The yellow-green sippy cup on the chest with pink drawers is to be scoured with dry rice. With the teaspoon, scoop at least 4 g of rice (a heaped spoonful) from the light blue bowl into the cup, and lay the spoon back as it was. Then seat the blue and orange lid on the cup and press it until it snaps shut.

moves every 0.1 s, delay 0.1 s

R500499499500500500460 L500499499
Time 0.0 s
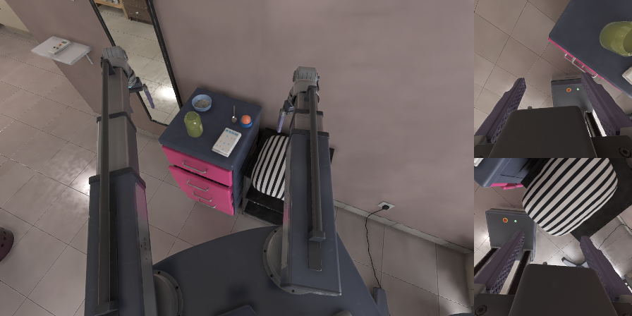C558 R556671394500600500596500529080e552609369 L400671421500600500596500529080e408609397

R496499504500501500460 L497499489
R491499511500501500460 L492499473
R483499524500502500500 L488499460
R475499535501504500463 L487499456
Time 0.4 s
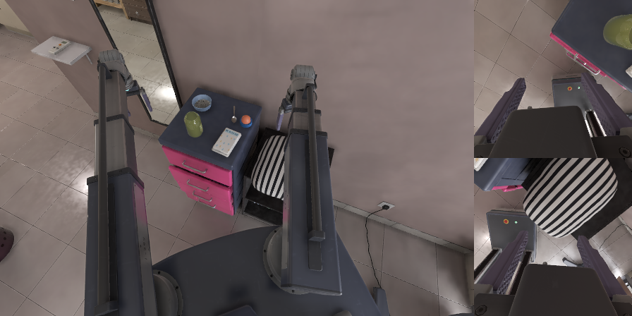C558 R554671397500600500596500528067e551609371 L398671415500600500596500529080e406609393

R468499546501505500500 L490499467
R463499551500506500500 L496499484
R462499553500506501500 L499499497
R462499554501506501500
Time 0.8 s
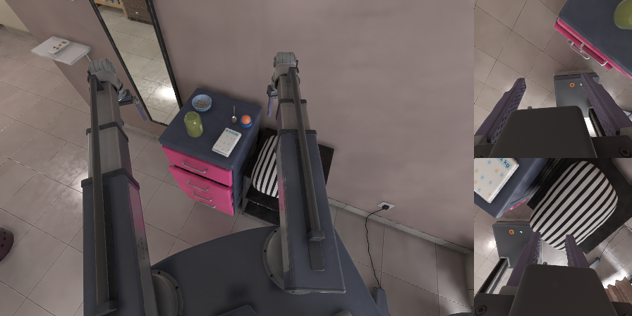C558 R541671416500600500598500521034e542609388 L395671404500600500596500529080e404609381

R463499554501506500500
R462499554501506500500
R462499553501506500500
R462499553501506501500
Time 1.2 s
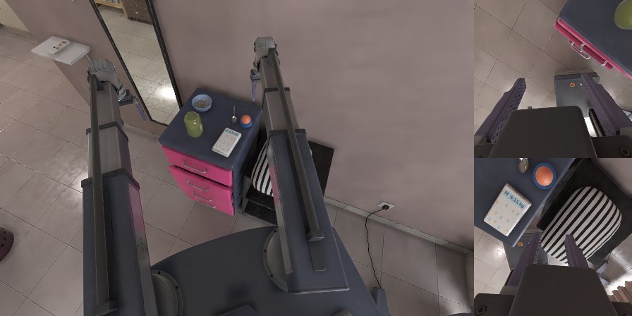C558 R526671438500600501599500512034e529609410 L395671404500600500596500529080e404609381

R462499554501506501500
R463499553500506500500
R464499551500505500500
R467499547501505500500
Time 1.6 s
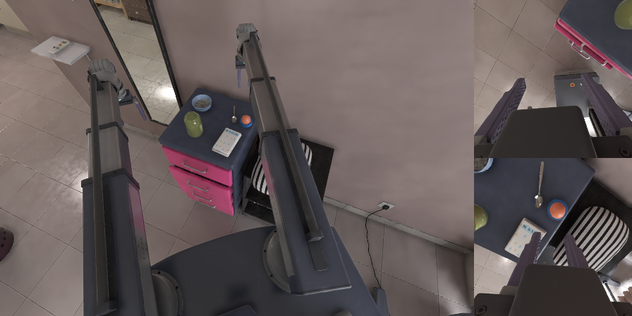C558 R511672460500600501600500504034e515609432 L395671404500600500596500529080e404609380

R472498539501504501500
R481498527501503500500
R489498515501502500500
hold
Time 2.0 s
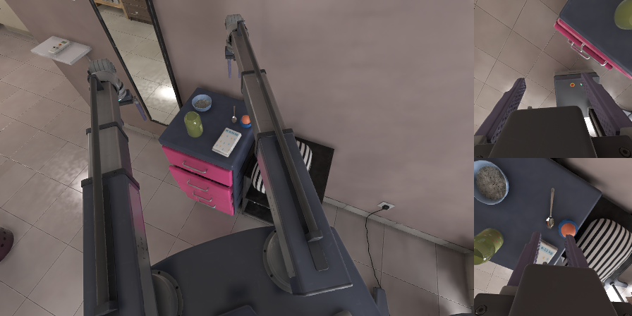C558 R501672475500600501600500499034e505609449 L395672404500600500596500529080e404609380

R500498500
hold
hold
hold
hold
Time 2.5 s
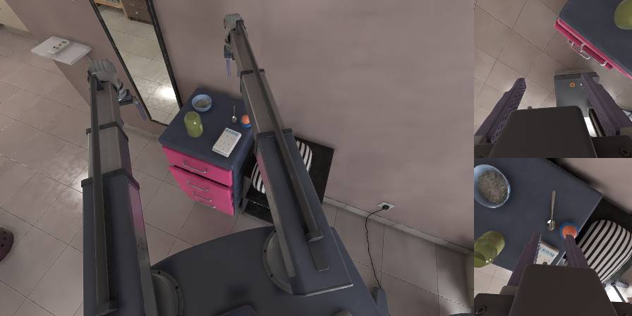C558 R500672476500600502600500498034e504609450 L395672404500600500596500529080e404609380

R501498498
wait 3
R500499499 L500499499
R500501498 L500501499
R500505498e500507500 L500506499e500507500
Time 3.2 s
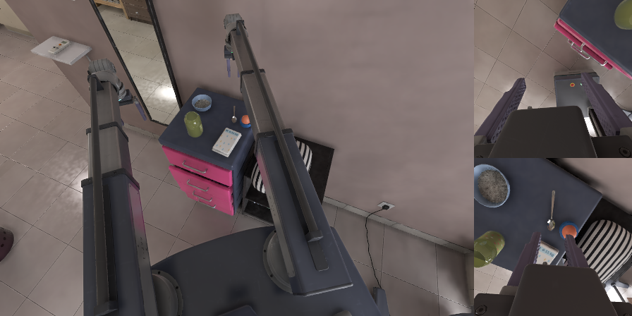C558 R500672476500600502600500498034e504609450 L395672404500600500596500529080e404609381

R500511499e500512501 L500511499e500512500
R500516499e500518501 L500516499e500518500
R500521499e500521501 L500521499e500521500
R500525499e500523501 L501525499e500523500
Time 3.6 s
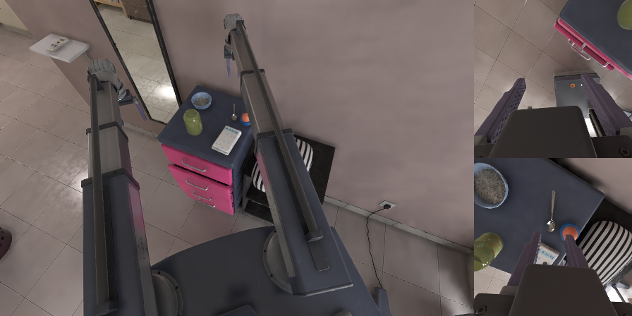C558 R500672476500600502600500498034e504608450 L395672404500600500596500529080e404608381

R500529499e500524501 L501529499e500524500
R500528499e500523501 L500528499e500523500
R500528499e501523501 L500528499e500523500
R500529499e501523501 L500529499e500523500
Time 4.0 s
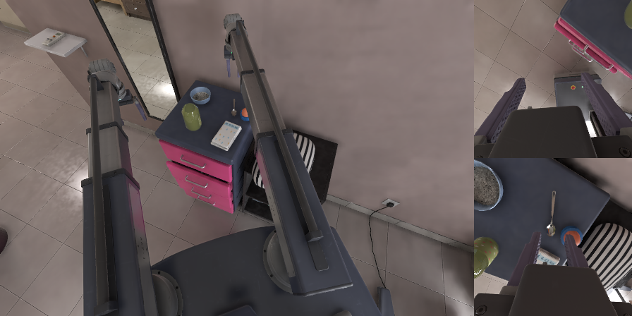C558 R500672476500600502600500498034e504607450 L395672404500600500596500529080e404607381

R501529499e501523501 L500529499e500523500
R501528499e501523501 L500529499e500523500
R501528499500500500500e500524501 L500529499e500524499
R500528499e500523501 L501528499e500523499
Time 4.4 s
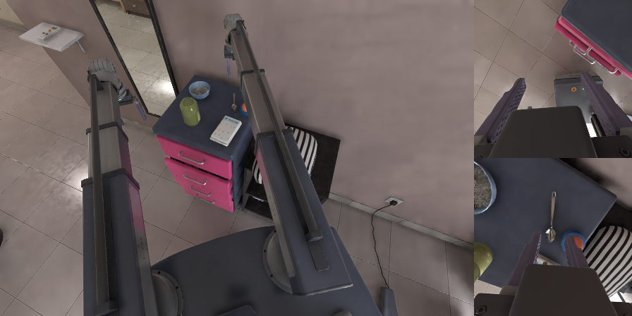C558 R500672476500600502600500498034e505607450 L395672404500600500596500529080e404607381

R500528499e500523501 L501528499e500523499
R500528499e500523500 L500528499e500523499
R500529499e500523500 L500529499e500523500
R500529499e500524500 L500529499e500524499
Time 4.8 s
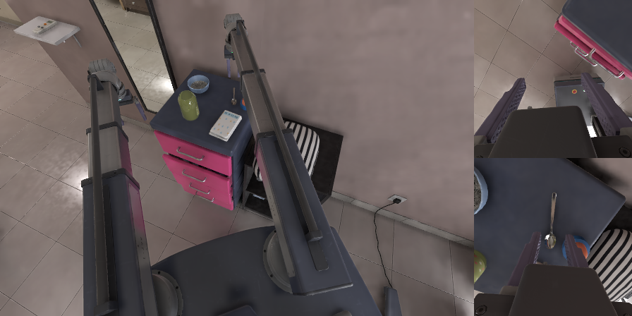C558 R500672476500600502600500498034e505607450 L395672404500600500596500529080e404607381

R500528499e500524500 L500528499e500524499
R500529499e500524500 L500529499e500524499
R500528499e500523500 L500529499e500523499
R500529499e500524500 L500529499e500524499
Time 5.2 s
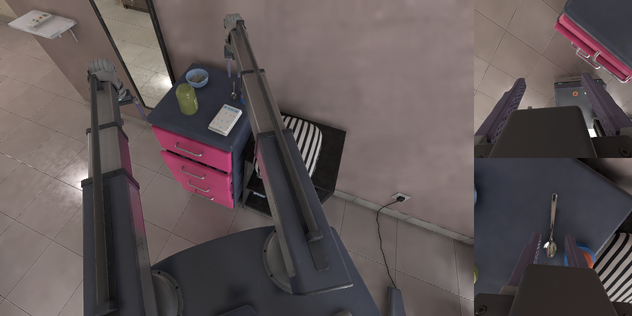C558 R500672476500600502600500498034e504607450 L395672404500600500596500529080e404607381

R500529499e500523500 L501529499e500523499
R500529499e500524500 L501529499e500524499
R500528499e500523500 L500528499e500523499
R500525499e500523500 L500525499e500523500
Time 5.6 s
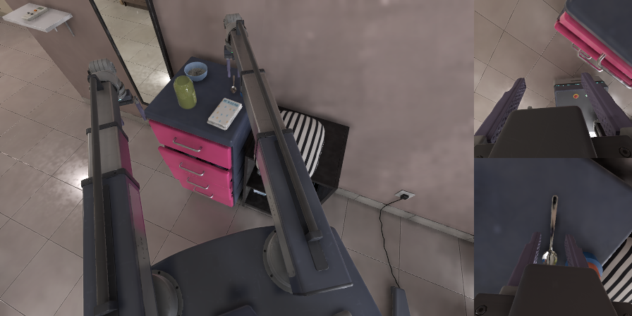C558 R500672476500600502600500498034e504607450 L395672404500600500596500529080e404607381

R500521499e500522500 L500521499e500522500
R501514499e501516500 L500514499e500516500
R501506499e501508500 L500506499e500508500
hold
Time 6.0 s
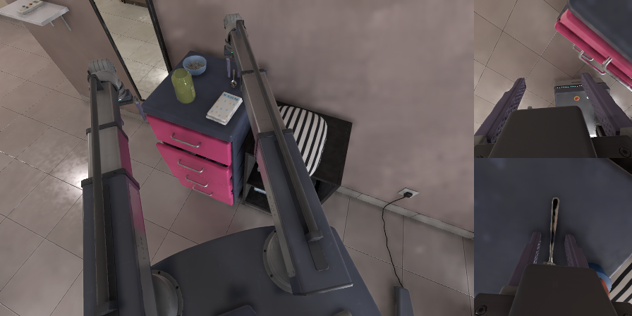C558 R500672476500600502600500498034e504608450 L395672404500600500596500529080e404608381

hold
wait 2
R499499500500500500466
hold
R499499500
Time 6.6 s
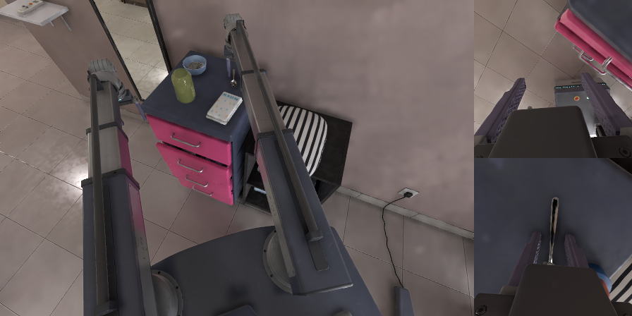C558 R500672476500600502600500498034e504609450 L395672404500600500596500529080e404609381

hold
hold
hold
hold
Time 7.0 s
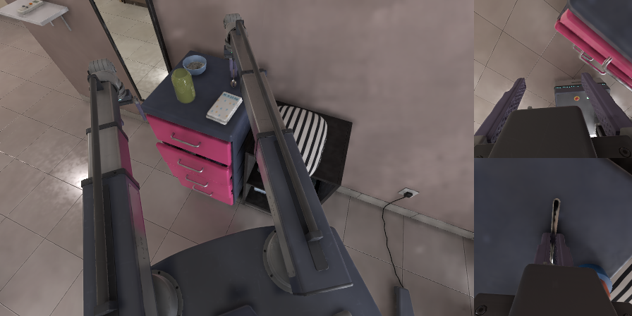C558 R500672476500600502600500498006e504609450 L395672404500600500596500529080e404609381

hold
R500496499 L500497499
R500490499e500491500 L500490499e500491500
R500481499e500483500 L500481499e500483500
R500473499e500478500 L501473499e500478500
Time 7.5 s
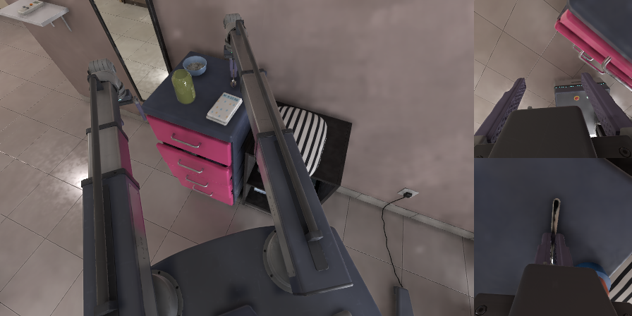C558 R500672476500600502600500498006e504610450 L395672404500600500596500529080e404610380

R500469499e500476500 L501469499e500476500
R500469499e500476500 L500469499e500476500
R500471499e500477500 L500471499e500477500
R500476499e500478500 L500477499e500478500
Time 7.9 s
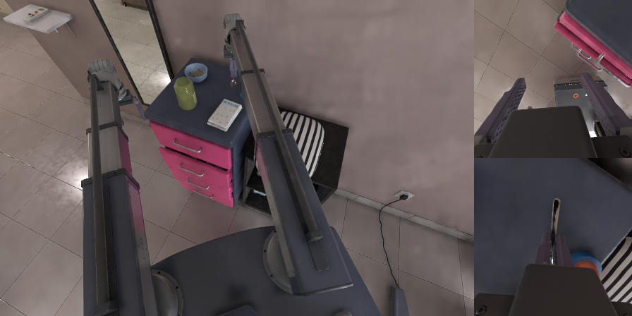C558 R500672476500600502600500498006e504610450 L395672404500600500596500529080e404610381

L500486499
hold
hold
hold
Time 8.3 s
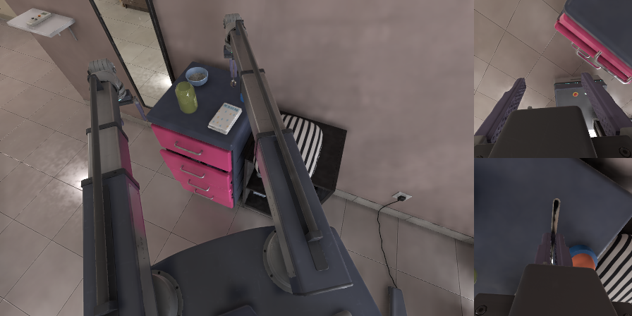C558 R500671476500600502600500498006e504609450 L395671404500600500596500529080e404609381

hold
R495498504503498500500
R489498510506496500500
R479497518510493501500
R471495524513491501500
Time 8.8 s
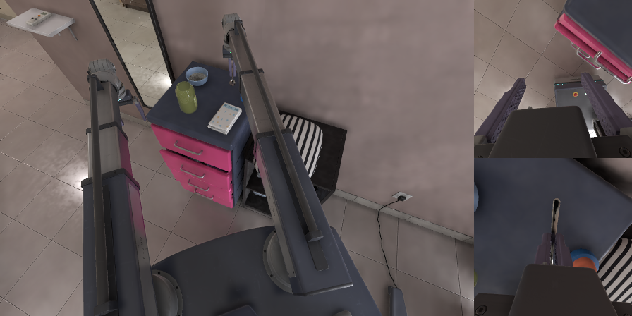C558 R498671478500600505600500501006e502609450 L395671404500600500596500529080e404609381

R462493528516489502500
R455490530517488502500
R452488530518487503500
R448485529518487504500
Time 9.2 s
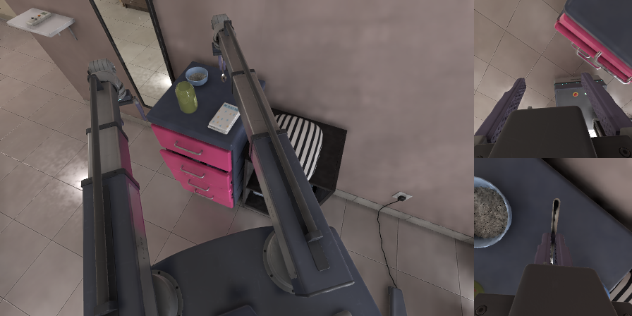C558 R484670489496597525599500515006e492609449 L395672404500600500596500529080e404609381

R446483526518487505500
R444481523517488506500
R444479520516488506500
R449480516515489506500
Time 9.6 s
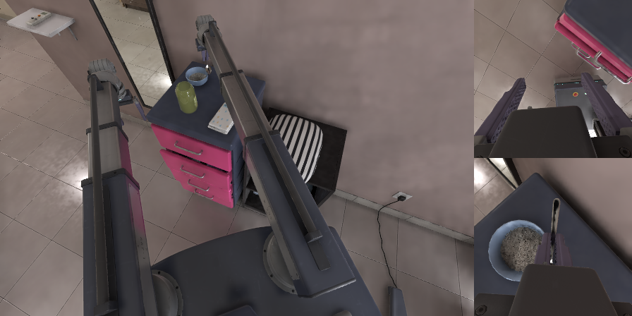C558 R461664501484587546594500533006e479609448 L395672404500600500596500529080e404609381

R460483511511491505500
R473487507508494504500
R487492503
hold
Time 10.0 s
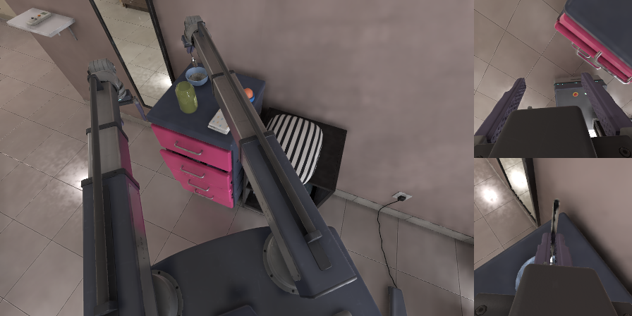C558 R445658507472578557589500545006e471609448 L395672404500600500596500529080e404609381

hold
hold
R501500499 L501501499
R501507499e501509500 L501507499e500509500
R501516499e501517501 L501516499e500517500
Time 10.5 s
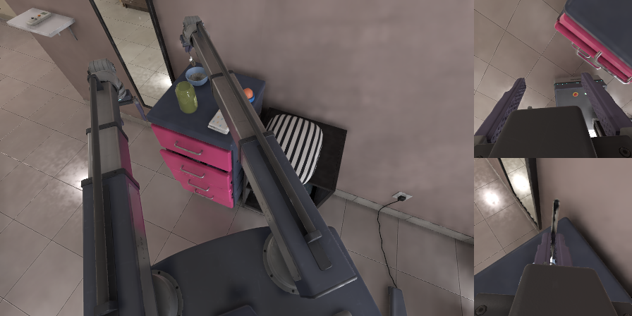C558 R443657507471577557589500545006e470609447 L395672404500600500596500529080e404609381

R500524499e500522502 L500524499e500522500
R500527499e499524503 L500528499e500524500
R500527499e499524503 L500528499e500524500
R500524499501500501500e500524500 L501526499e500524500
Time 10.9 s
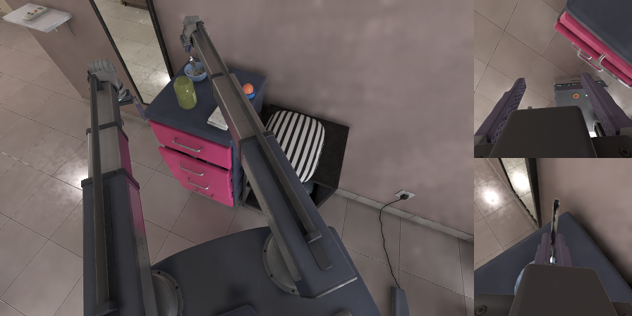C558 R443657507471577557589500545006e470609448 L395672404500600500596500529080e404609380

R500517499e502521498 L501520499e500521500
hold
R501500499
L500497499
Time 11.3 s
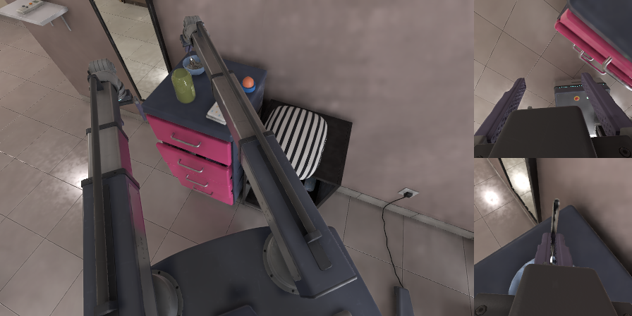C558 R443657507471577557589500545006e470609447 L395672404500600500596500529080e404609380

hold
hold
hold
hold
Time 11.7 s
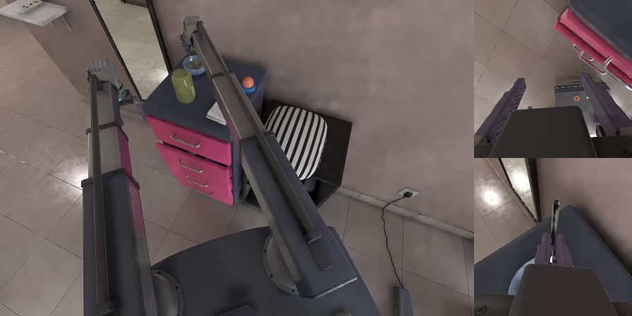C558 R443657507471577557589500545006e470609447 L395672404500600500596500529080e404609381

R502501497499500499500
R503503494497500498500
R504504492496500498500
R505504490496500498500
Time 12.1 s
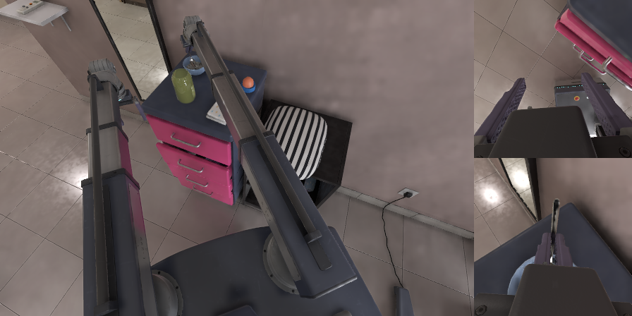C558 R444658506472578556589500545006e470609448 L395672404500600500596500529080e404609381

R506502488
R507499487
R507498486
R507498486
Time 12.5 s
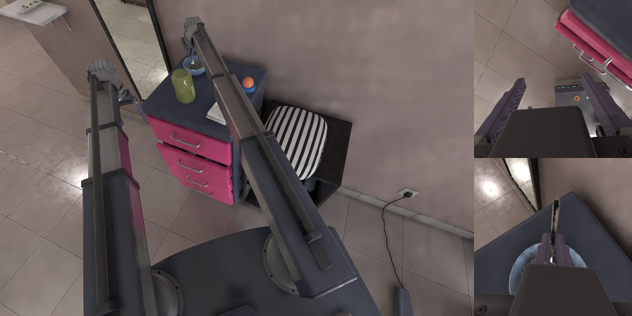C558 R445659503473581553589500545006e471609445 L395672404500600500596500529080e404609381

R506498487
R506498489
R506497490501500501500
R506495490503500502500
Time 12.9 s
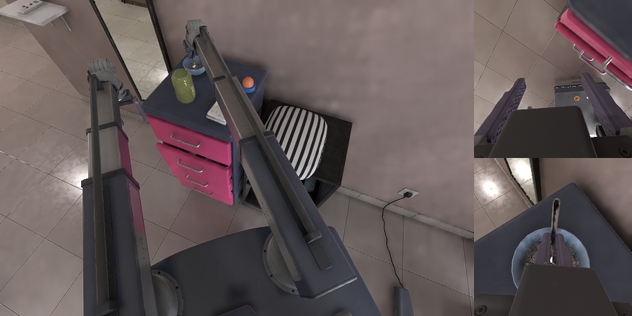C558 R448659497473580553589500545006e474609440 L395672404500600500596500529080e404609381

R505493490504500502500
R504493491504500502500
R503494494503500502500
R502495496502500501500
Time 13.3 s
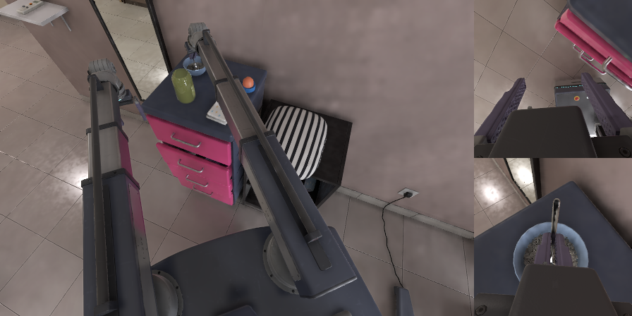C558 R450657493471577556589500545006e476609434 L395672404500600500596500529080e404609381

R500497500
R498499504
R497502507498500499500
R496503508497500498500
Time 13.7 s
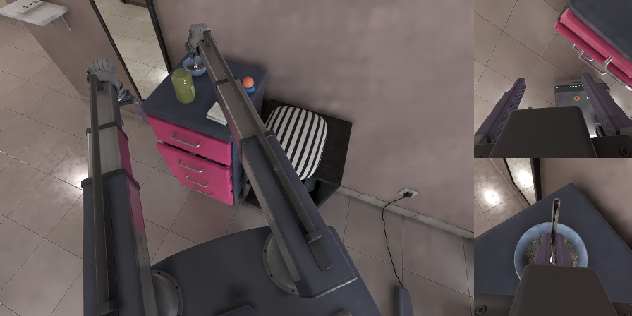C558 R450657494471576558589500545006e477609434 L395671404500600500596500529080e404609381

R496503507497500498500
R497502505498500499500
hold
R500499500
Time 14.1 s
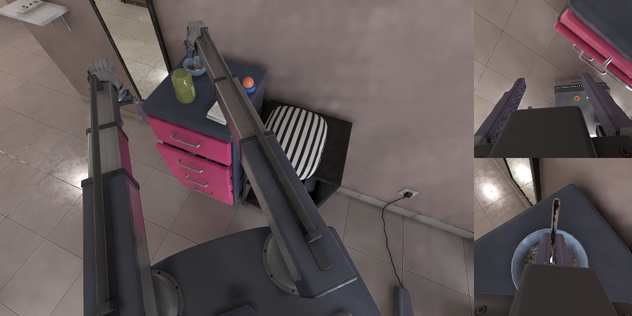C558 R449658497473579555589500545006e474609439 L395672404500600500596500529080e404609381

R500499499500500500500
hold
hold
R501498499
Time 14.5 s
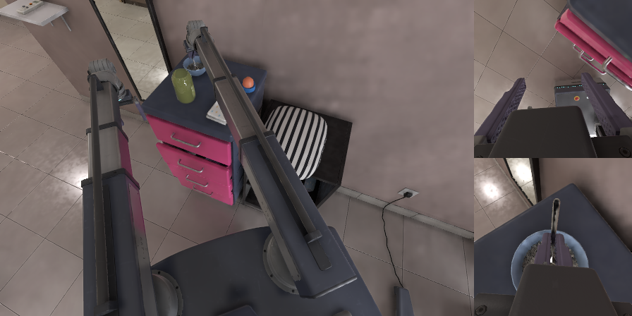C558 R448659497473579554589500545006e474609439 L395672404500600500596500529080e404609381

hold
hold
hold
R500496499 L501496499
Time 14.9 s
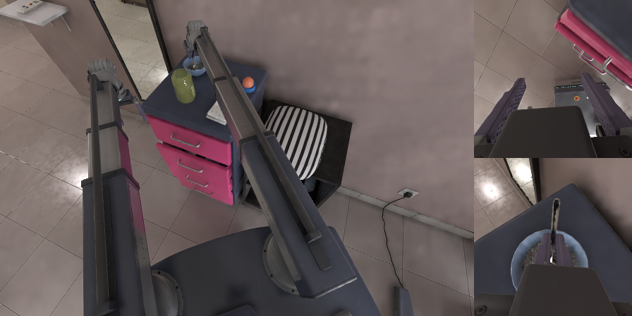C558 R448659497473579554589500545006e474609439 L395672404500600500596500529080e404609381

R500490499e500492500 L501491499e500492500
R500483499e500485500 L500483499e500485500
R501476499e501479499 L500476499e500479500
R501470499e502476498 L500470499e500476500
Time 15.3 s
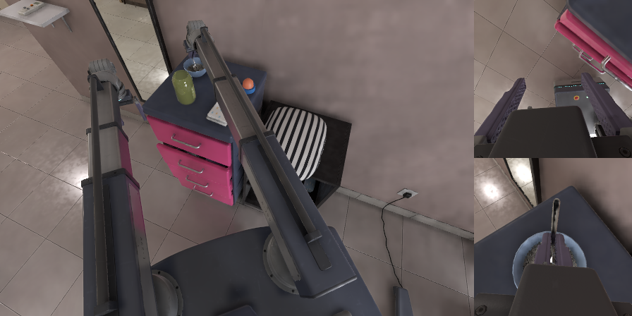C558 R448659497473579554589500545006e474609439 L395672404500600500596500529080e404609380

R501467499e502476496 L501468499e500476500
R500468499e502476497 L501468499e500476500
R500471499e500477499 L500469499e500477500
R500472499e500477500 L500468499e500477500
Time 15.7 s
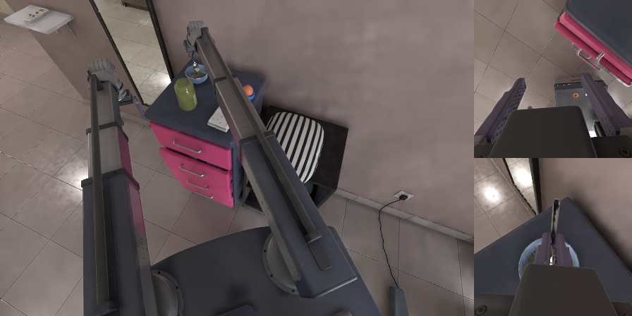C558 R448658497472578556589500545006e475607438 L395672404500600500596500529080e404607380

R500471499e500476499 L500468499e500476500
R500471499e501477499 L501468499e500477500
R501472499e501477500 L501469499e500477500
R501471499e501477500 L500469499e500477500
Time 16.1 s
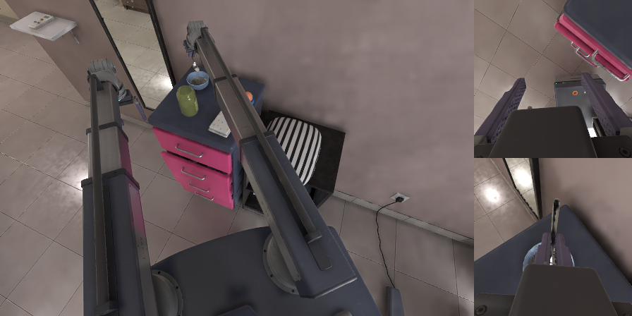C558 R448658497472578556589500545006e475609438 L395672404500600500596500529080e404609380

R501472499e501477499 L500469499e500477500
R500475499e499477501 L500472499e500477500
R500480499e498479503 L501478499e500479500
R500488499e499488502 L501487500e500488500
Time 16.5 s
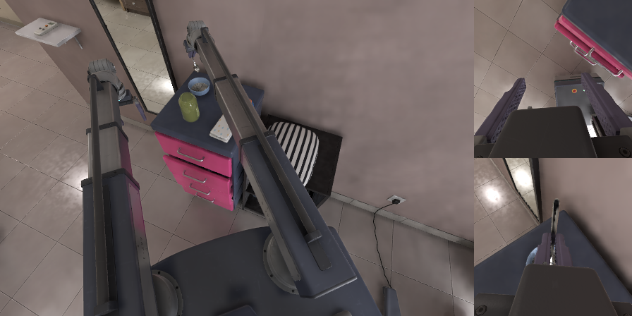C558 R448658497472579555589500545006e475609439 L395672404500600500596500529080e404609380

hold
hold
hold
hold
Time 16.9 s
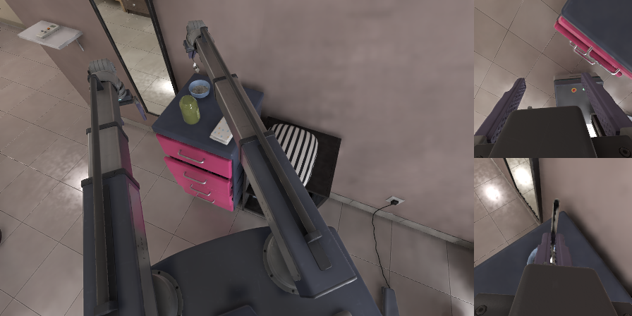C558 R448659497473579554589500545006e474609439 L395672404500600500596500529080e404609381

R500503500497500498500
R499508500493500496500
R497512497490500495500
R496514490488500494500 L500499499
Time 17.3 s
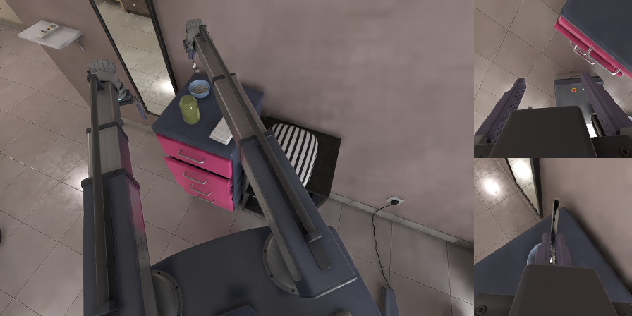C558 R448661497475583550589500545006e473609442 L395672404500600500596500529080e404609381

R494513479487500494500
R492511469488500494500
R491507457491500495500
R491503449495500497500
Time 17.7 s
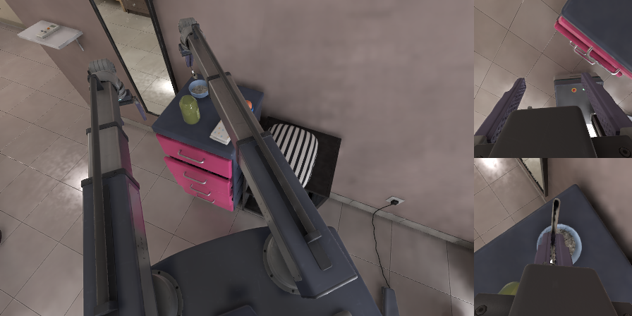C558 R445667488482592535589500545006e467609444 L395672404500600500596500529080e404609380

R490500445
R490499446499500500500
R491499452
R493499460
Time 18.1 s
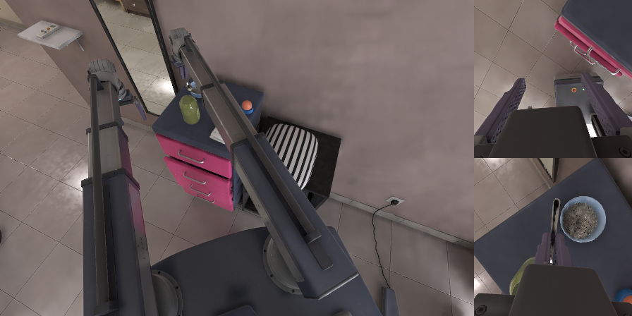C558 R441667467484593532589500545006e462609427 L395671404500600500596500529080e404609381

R495499471
R497498481
R499494490504500502500
R500489495509500505500
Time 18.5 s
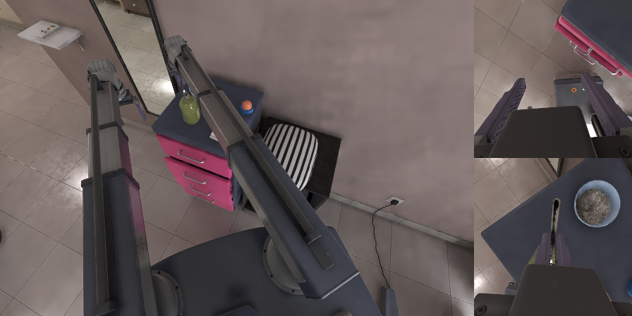C558 R439667456483593532589500545006e461609414 L395672404500600500596500529080e404609381

R502484496513500507500
R502480496515500508500
R502479496515500507500
R502481496512500506500
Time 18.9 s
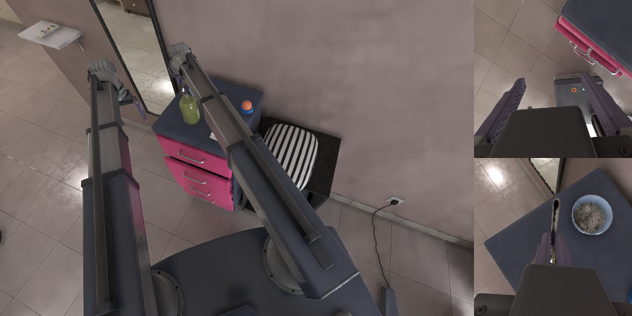C558 R439661455475584549589500545006e465609404 L395671404500600500596500529080e404609381

R502488497507500504500
hold
R500498500
hold
